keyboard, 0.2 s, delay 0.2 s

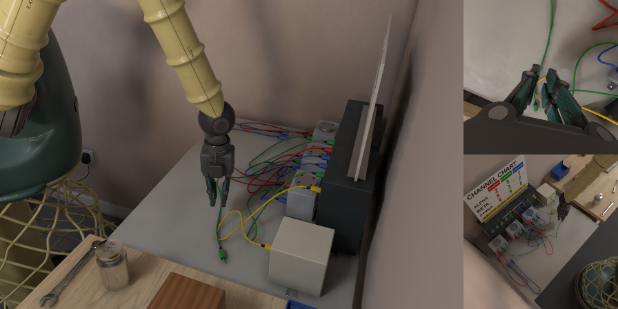R -34 625 748, 0 100 -1, 100 0 -8, 15. Base. Camera 709, 0 55 83, 100 0 0

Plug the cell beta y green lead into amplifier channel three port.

> f21 w2
